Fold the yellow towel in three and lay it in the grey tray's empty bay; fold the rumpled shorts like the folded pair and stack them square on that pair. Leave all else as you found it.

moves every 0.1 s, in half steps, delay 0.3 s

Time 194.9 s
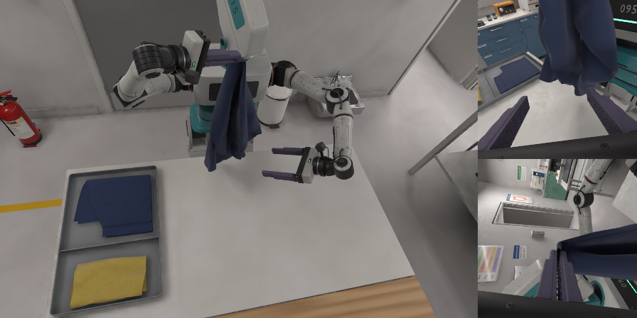C556 R512634423578528555476596486003e430676420 L550725395418547533537500593100e614692447

hold
hold
hold
hold
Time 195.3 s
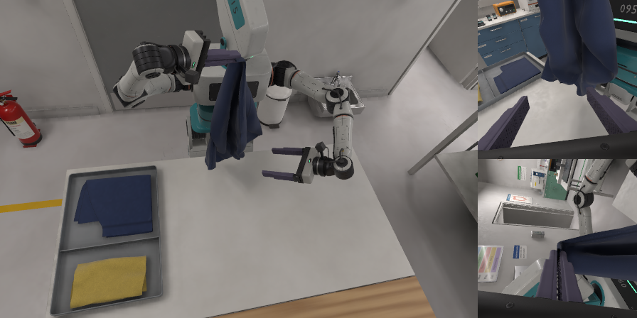C556 R512634423578528555476596486003e430676420 L550725395418547533537500593100e614692447

hold
hold
hold
hold
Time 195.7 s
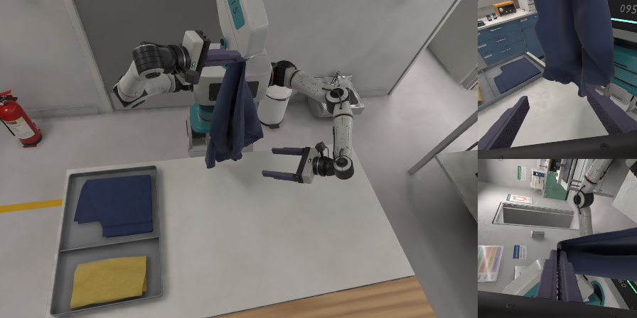C556 R512634423578528555476596486003e430676420 L550725395418547533537500593100e614692447

hold
hold
hold
hold
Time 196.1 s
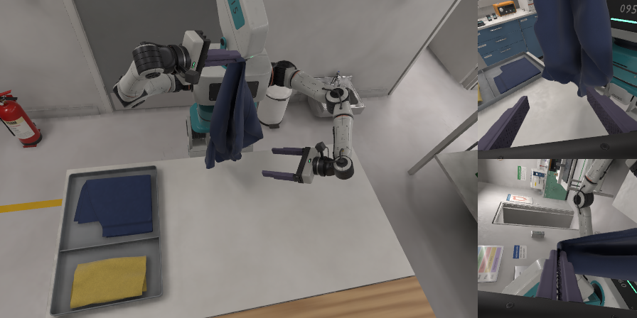C556 R512634423578528555476596486003e430676420 L550725395418547533537500593100e614692447

hold
hold
hold
hold
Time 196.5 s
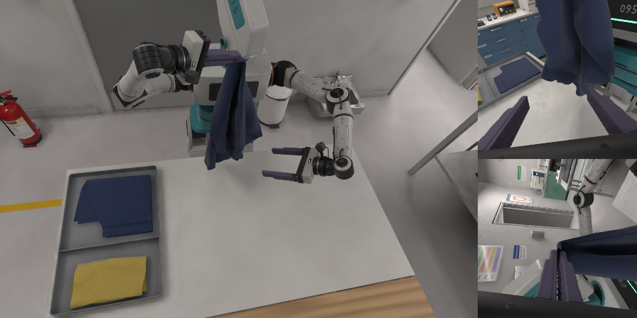C556 R512634423578528555476596486003e430676420 L550725395418547533537500593100e614692447

hold
hold
hold
L493500500500504500500
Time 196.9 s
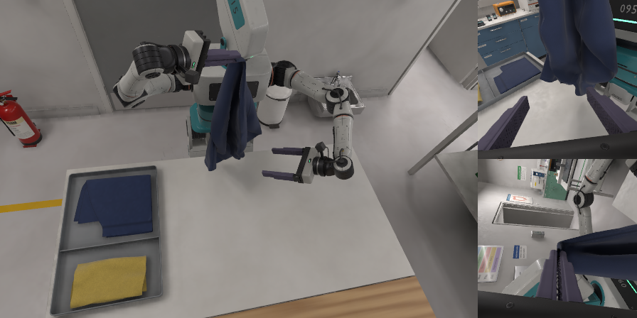C556 R512634423578528555476596486003e430676420 L550725395418547533537500593100e614692447

L484500498498506499500
L468502499498512496500
L457502500496516495500
L448504506496522495500
L446506509496524495500
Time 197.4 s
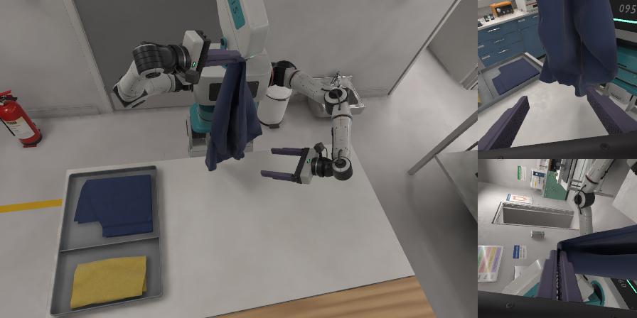C556 R512634423578528555476596486003e430676420 L548725395420548535540500591100e610692444

L447508513495524494500
L453508515495524494500
L457506517495526494500
L460508520498524493500
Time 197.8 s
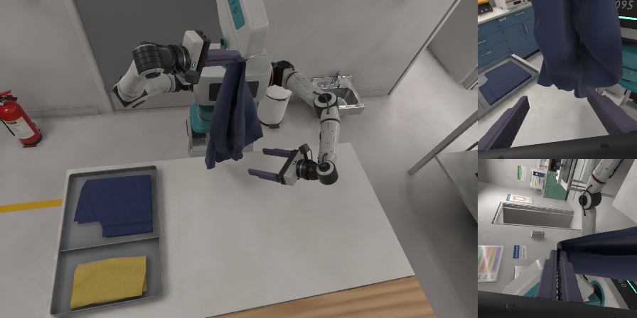C556 R512634423578528555476596486003e430676420 L537727396429552547555501583100e597693438

L465512523498520496500
L469514527498514499497e484490498
L471520531498512499500
L473526535500510500496
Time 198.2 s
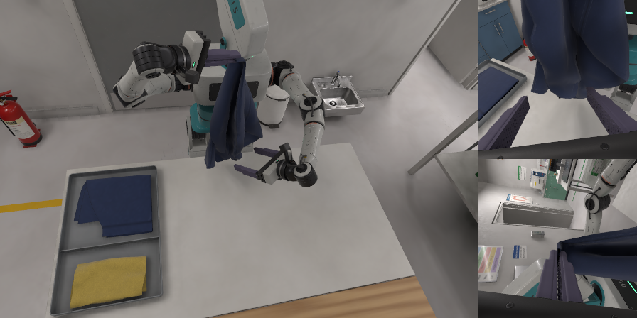C556 R512634423578528555476596486003e430676420 L528728400441557557570500572100e585694434

L477530537500508500500
L483528535500506500500
L489518524500504500500
L493512515500502500500
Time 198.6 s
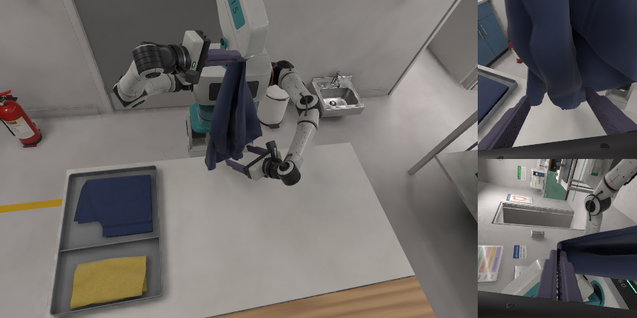C556 R512634423578528555476596486003e430676420 L521733407447557562576500565096e586692435

L497506508500502500500
hold
hold
hold
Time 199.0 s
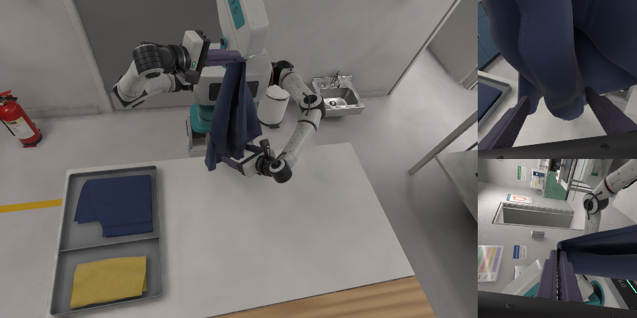C556 R512634423578528555476596486003e430676420 L519737412449557564578500563096e588692435

hold
hold
hold
hold
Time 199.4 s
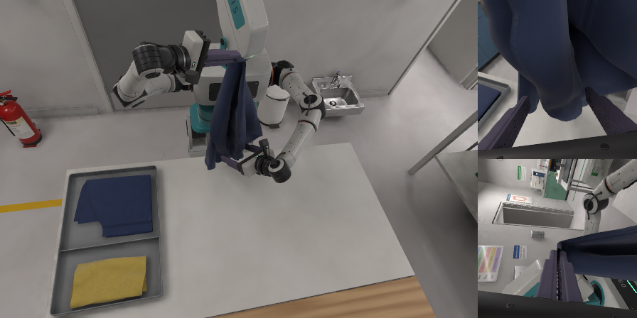C556 R512634423578528555476596486003e430676420 L519737412449557564578500563096e588692435

hold
hold
hold
hold
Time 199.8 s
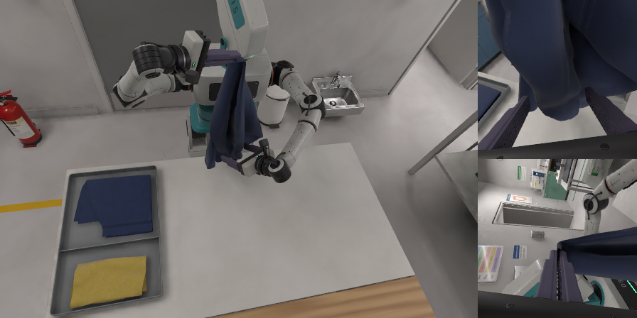C556 R512634423578528555476596486003e430676420 L519737412449557564578500563096e588692435

L500500500500500500476
hold
L502500501
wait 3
L500500500500500500476
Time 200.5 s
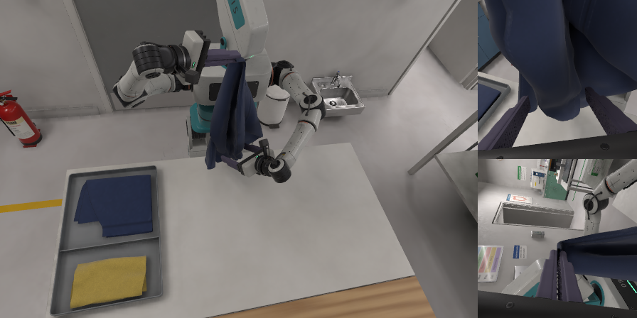C556 R512634423578528555476596486003e430676420 L519737412449557564578500563086e588692435

hold
L502500501
hold
hold
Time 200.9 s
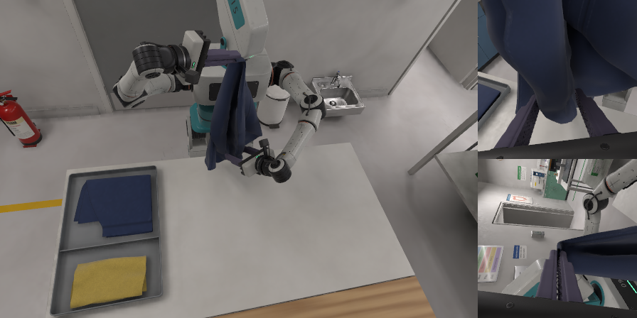C556 R512634423578528555476596486003e430676420 L519737412449557564578500563051e588692435

hold
L500500500500500500476
hold
L502500501
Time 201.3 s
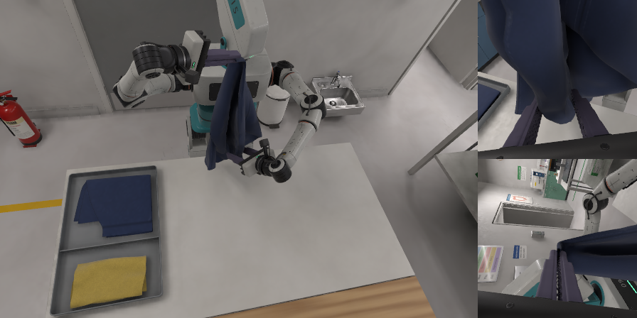C556 R512634423578528555476596486003e430676420 L519737412449557564578500563048e589692435

hold
hold
hold
hold
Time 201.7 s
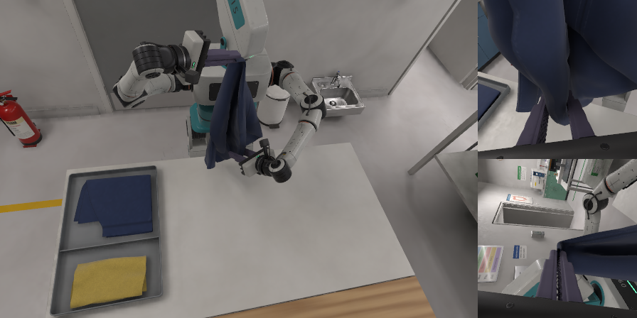C556 R512634423578528555476596486003e430676420 L519737412449557564578500563024e589692435

hold
hold
hold
hold
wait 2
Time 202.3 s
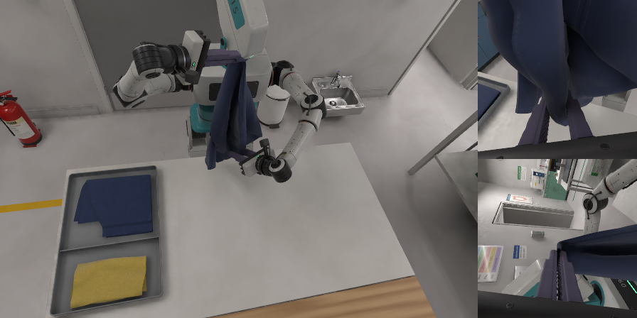C556 R512634423578528555476596486003e430676420 L520737412449557564578500563024e589692435

hold
hold
hold
hold
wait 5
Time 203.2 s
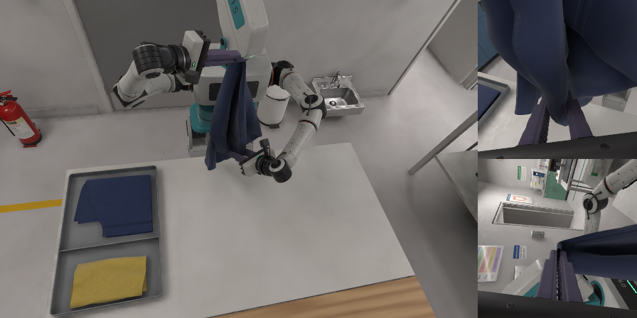C556 R512634423578528555476596486003e430676420 L520737412449557564578500563024e589692435

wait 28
L499500502500500500490
L499500502500500500490
L502500501500500500490
hold
L500500500500500500493
L500500500500500500493
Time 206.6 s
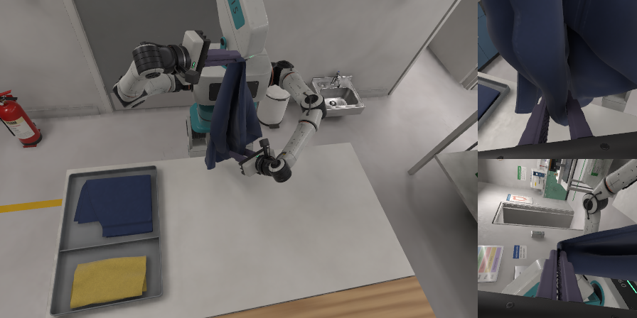C556 R512634423578528555476596486003e430676420 L519737413449557564578500563024e589692435

L500500500500500500493
L500500500500500500495
hold
hold
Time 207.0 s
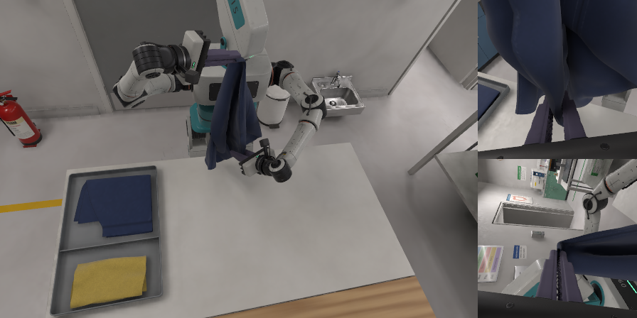C556 R512634423578528555476596486003e430676420 L520737413449557564578500563005e589692435

hold
hold
hold
hold
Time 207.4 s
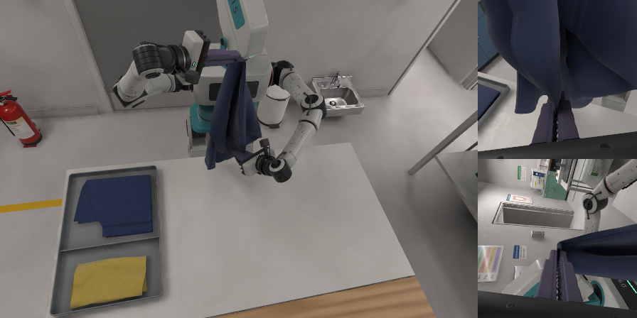C556 R512634423578528555476596486003e430676420 L520737413449557564578500563003e589692435

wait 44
R500500497 L510498500497498500500
R498500493498504499500 L521494499494494498500
R495500486496508499500 L538488496490488497500e547466528
R490500480494512501500 L555482494485482493500
R489500474494514501500 L569476492480478493500
R490500470494516501500 L574472491480476493500
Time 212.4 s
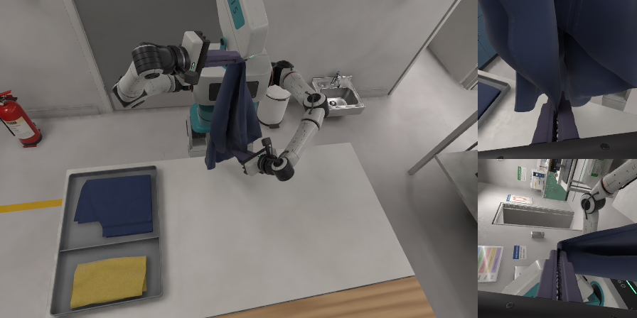C556 R512634422579528554476596486003e430676420 L522737412448559562577500564003e592690437

R490502467494516501500 L576468493479476491500
R489502469493516500500 L574466491479476491500e562460570
R489500469492518501500 L573464490479476491500e554464571
R489500469492518501500 L572460492479476491500e548470572
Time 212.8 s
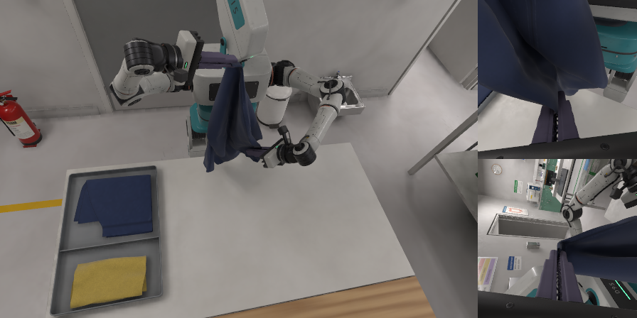C556 R510635416584531544473595485003e427675422 L538731411442570542564507577003e612679452

R489502469492516501500 L570458491479476491500e544476571
R490502470493516500500 L566454490479476491500e537480571
R489502469494516501500 L563452490479476491500e531484569
R487502470493516502500 L562448492479476491500e531494561
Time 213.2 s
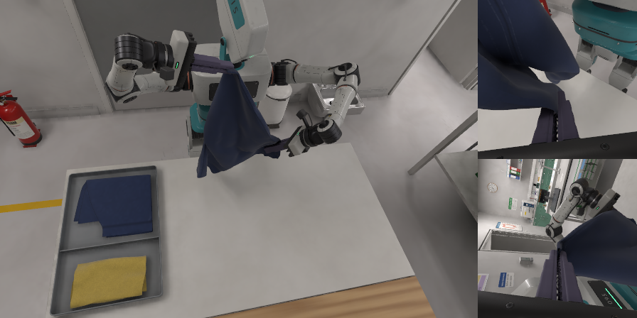C556 R507635408589534530470594483003e423674424 L554723409441579519549517585003e623672468

R489500472492518501500 L559444492479476491500e530502556
R490502470492518501500 L556440490479476491500
R487502467494516501500 L553438490479476491500
R489502469494516501500 L548436489479476491500e515502539
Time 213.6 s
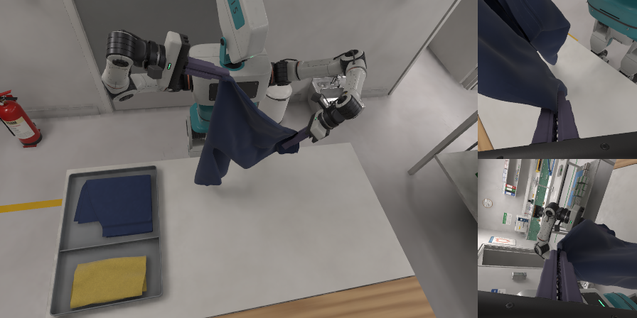C556 R505636402592536518467593482003e420674426 L567712407445583494534529589003e630671482

R489500469493518500500 L547434488479474491500e514506531
R489500469492518501500 L546430490479474491500e511504526
R489502469492516501500 L541426489479476491500
R489502469492516501500 L538424486478476493500
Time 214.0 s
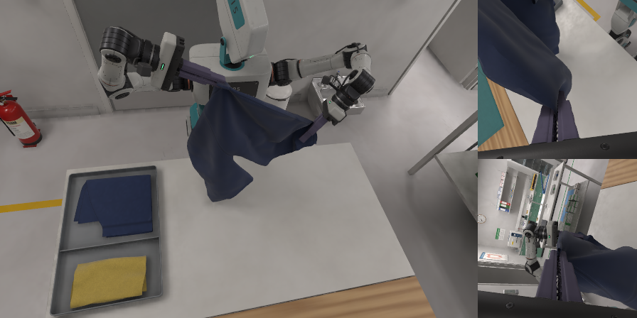C556 R503636395593537504464591481003e417674427 L579698405453584471520542589003e633671491

R487502467493518502500 L535422487479476491500e497494510
R486500469494518501500 L533420487479474491500e496496502
R489500469493516500500 L525420487479474491500e490488500
R489502469492516501500 L519416485476476492500e486482499
